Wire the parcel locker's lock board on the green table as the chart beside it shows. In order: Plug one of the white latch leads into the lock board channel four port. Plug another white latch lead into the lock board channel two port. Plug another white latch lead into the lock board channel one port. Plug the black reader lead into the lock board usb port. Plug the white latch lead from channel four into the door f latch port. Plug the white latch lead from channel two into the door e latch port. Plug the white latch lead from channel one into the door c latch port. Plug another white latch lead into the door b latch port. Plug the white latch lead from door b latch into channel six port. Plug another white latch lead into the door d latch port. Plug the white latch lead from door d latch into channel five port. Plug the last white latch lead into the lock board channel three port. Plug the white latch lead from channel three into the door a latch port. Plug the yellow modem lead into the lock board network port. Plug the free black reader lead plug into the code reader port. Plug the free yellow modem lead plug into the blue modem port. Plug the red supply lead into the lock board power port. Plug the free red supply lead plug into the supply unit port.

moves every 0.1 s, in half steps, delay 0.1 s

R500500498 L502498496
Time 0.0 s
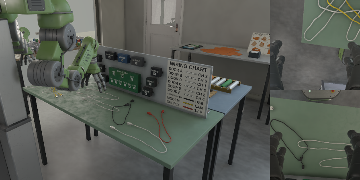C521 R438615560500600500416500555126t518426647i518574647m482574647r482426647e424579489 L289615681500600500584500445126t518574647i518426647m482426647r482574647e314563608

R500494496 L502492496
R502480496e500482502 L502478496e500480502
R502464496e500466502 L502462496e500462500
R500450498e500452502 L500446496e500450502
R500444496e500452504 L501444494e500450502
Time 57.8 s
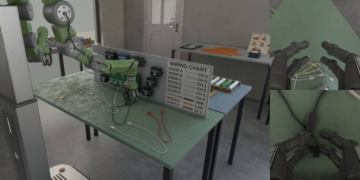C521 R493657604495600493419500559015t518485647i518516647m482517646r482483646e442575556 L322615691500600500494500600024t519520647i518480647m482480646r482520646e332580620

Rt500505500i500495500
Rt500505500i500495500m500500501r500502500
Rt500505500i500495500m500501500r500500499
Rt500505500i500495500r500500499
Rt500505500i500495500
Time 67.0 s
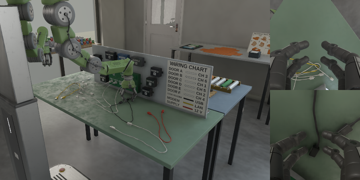C521 R489657610500600500402500479041t518471646i518528647m482530646r482470646e438578555 L322615691500600500494500600024t519520647i518480647m482480646r482520646e332580620

Rm500502500r500498500
R500496498r500502500
R500490498500498500500m500498500
R500480498m500499500
R498468498
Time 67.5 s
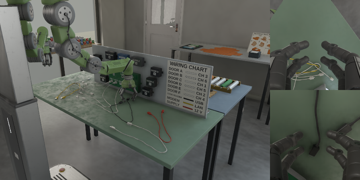C521 R489655610500600500402500478046t518469646i518531647m482531647r482469646e438578554 L322615691500600500494500600024t519520647i518480647m482480646r482520646e332580620

R498458498
R500454498
R500456498500500502500
R500466498
R500478498
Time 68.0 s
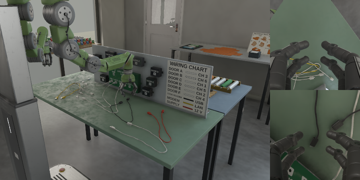C521 R489645610500600500402500478046t518469646i518531647m482531647r482469647e437576554 L322615691500600500494500600024t519520647i518480647m482480646r482520646e332580620

R500490498
hold
hold
R496506498500518500500t500501500i500499500m500499500r500501500
R494516499500536500500t500505500i500495500m500495500r500505500
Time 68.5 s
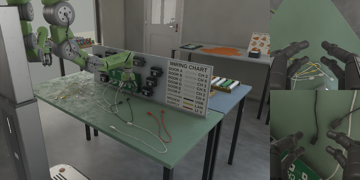C521 R489644611500600500402500482046t518469646i518531647m482531647r482469647e437576554 L322615691500600500494500600024t519520647i518480647m482480646r482520646e332580620

R492530499500546500500
R494540501500544500500t500505500i500495500m500495500r500505500
R496548500500530498500t500505500i500495500m500495500r500505500
R498546498t500501500i500499500m500498500r500502500
R498536496t500508498i500488497m500488497r500512497
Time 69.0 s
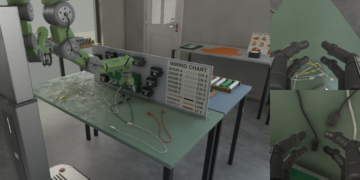C521 R487655611500600499401500512032t518477646i518524647m482524647r482476646e437577555 L322615691500600500494500600024t519520647i518480647m482480646r482520646e332580620

R500522498t500501500i500498500m500498500r500502500
R500512496t500506499i500491498m500491498r500509498
Rt500498501i500503501m500503501r500497501
R500500498i500503501m500503501r500497501
Rt500497501
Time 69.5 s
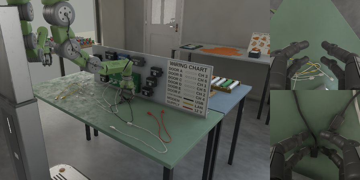C521 R487658611500600500401500512022t518480646i518518645m482519645r482482645e437578555 L322615691500600500494500600024t519520647i518480647m482480646r482520646e332580620

Rt500501501i500499501m500499501r500501501
Rt500504501i500497501m500497501r500504501
R502502498t500505500i500496500
Rt500506500i500495500m500495500r500505500
Rt500506500i500495500m500495500r500506500
R500502496t500506500i500495500m500495500
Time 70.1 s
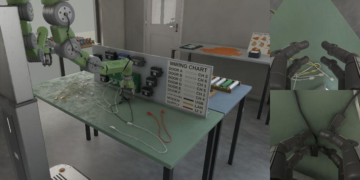C521 R488658611501600500401501512016t518484647i518516646m482517647r482483647e437578555 L322615691500600500494500600024t519520647i518480647m482480646r482520646e332580620

Rt500506500i500495500m500495500r500505500
Rt500506500i500495500m500500499r500500499
Rt500506499i500495500m500500499r500500499
Rt500506499i500495500
Rt500506500i500495500
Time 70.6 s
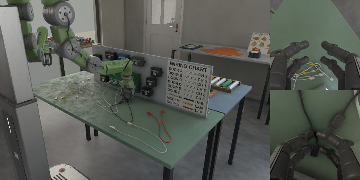C521 R488658611501600500401501512002t518492647i518510647m482516647r482485647e437578555 L322615691500600500494500600024t519520647i518480647m482480646r482520646e332580620

Ri500495500
Rt500506499i500494499
Ri500493499
Rt500504498i500496498
Rt500516491i500478488m500481492r500519491
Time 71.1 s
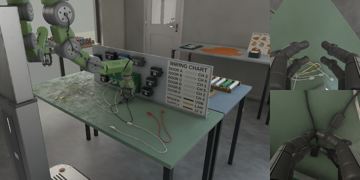C521 R488657611500600500401501512000t518495648i518509648m482517646r482484647e437577555 L322615691500600500494500600024t519520647i518480647m482480646r482520646e332580620

Rt500528482i500462474m500464480r500536479
R500502496t500535474i500453461m500455468r500545468
R500498498i500454462
R500490498i500455463
R500478498t500532476m500457469
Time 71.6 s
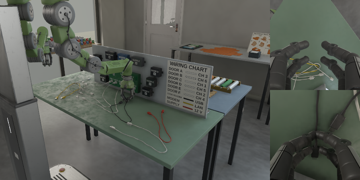C521 R488658611500600500401500512000t518499646i518507646m482514645r482488645e437578555 L322615691500600500494500600024t519520647i518480647m482480646r482520646e332580620

R498458498
R494440499500502500500
R483422508500506502500
R467414517500512502500
R446416529500522502500e480486506
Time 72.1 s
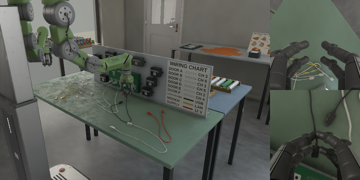C521 R486646612500600500401500514000t518498646i518507646m482514645r482488645e435576553 L322615691500600500494500600024t519520647i518480647m482480646r482520646e332580620

R429428538500530500500
R416442548500536500500
R410452552500538502500
R406462554500538502500
R406466554500538502500
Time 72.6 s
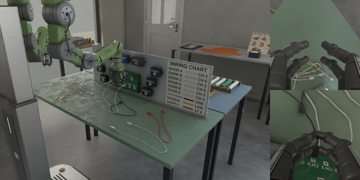C521 R469629622501600501408501539000t518498646i518507646m482514645r482488645e429572555 L322615691500600500494500600024t519520647i518480647m482480646r482520646e332580620

R409468556502536502500
R413470562502532502500i500455463
R432484568502522500500
R458502572502514500500
R494518565
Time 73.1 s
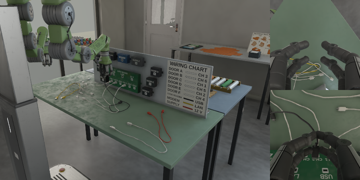C521 R447622638501600501422500563000t518498646i518507646m482514645r482488645e423565564 L322615691500600500494500600024t519520647i518480647m482480646r482520646e332580620

R521522550
R531516531
R526508520
hold
R504498500
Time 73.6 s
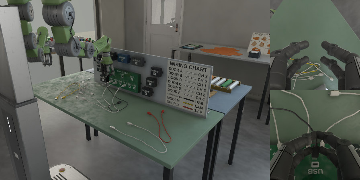C521 R449626651501600501424500565000t518498646i518507646m482514645r482488645e426562576 L323615691500600500494500600024t519520647i518480647m482480646r482520646e332580620

hold
hold
hold
hold
R506502503502494500500
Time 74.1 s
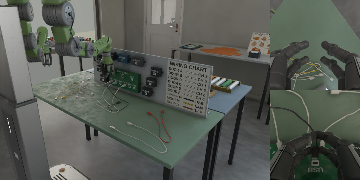C521 R449626651501600502424500565000t518498646i518507646m482514645r482488645e426562576 L322615691500600500494500600024t519520647i518480647m482480646r482520646e332580620

R511504507502488498500
R511504507500490498500
R507500505500496500500
R506498503
R506496503
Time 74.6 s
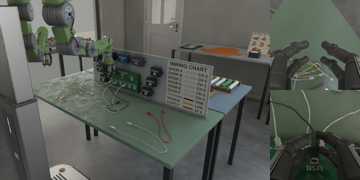C521 R451627653502600502421500561000t518498646i518507646m482514645r482488645e428561578 L322615691500600500494500600024t519520647i518480647m482480646r482520646e332580620

R506494503
R506492501
R504492502502500500500
hold
hold
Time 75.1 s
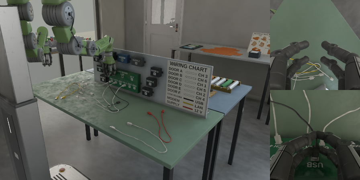C521 R452626654501600502420500561000t518498646i518507646m482514645r482488645e428560579 L322615691500600500494500600024t519520647i518480647m482480646r482520646e332580620

R506492501502500498500
R508490505504500498500
R509490507
R511492507504500498500
R511494509506500495500
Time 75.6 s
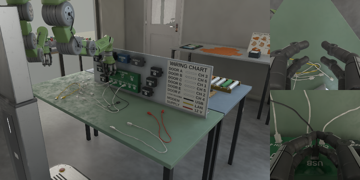C521 R453625655502600503420500560000t518498646i518507646m482514645r482488645e428560579 L322615691500600500494500600024t519520647i518480647m482480646r482520646e332580620

R511494509
R511494509506502495500
R511492509
Rr500542470
hold
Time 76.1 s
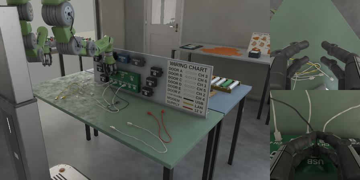C521 R454626655504600505420500560000t518498646i518507646m482514645r482488645e428561579 L322615691500600500494500600024t519520647i518480647m482480646r482520646e332580620

hold
hold
R504494504
R502494500
R500496498
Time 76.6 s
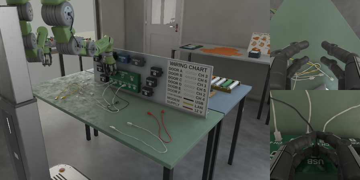C521 R454626655504600505420500560000t518498646i518507646m482514645r482488645e428561578 L322615691500600500494500600024t519520647i518480647m482480646r482520646e332580620

R498496496
hold
hold
Ri500455464m500457470
Rt500521485i500466476m500466480r500532480
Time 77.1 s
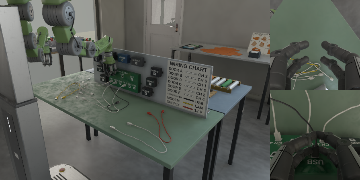C521 R454626655505600506420500561000t518498646i518507646m482514645r482488645e427562578 L323615692500600500494500600024t519520647i518480647m482480646r482520646e332580620

R502496498t500500496i500491493m500487494r500511495
R502494498t500484500i500510499m500504500r500494501
Rt500482501i500514501m500506501r500492502
R500492498t500482502i500513502m500506501r500492501
R497490492t500491501r500494501
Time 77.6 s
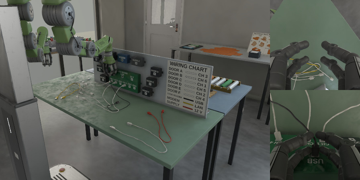C521 R454625655505600506421500561016t518483646i518515646m482518646r482483646e427561578 L322615691500600500494500600024t519520647i518480647m482480646r482520646e332580620

R491482487t500499500m500502500r500498500
R484470477498500502500m500500501
R473456468496500504500m500499500r500501500
R462450453494498505500t500501500
R451454440494492505500
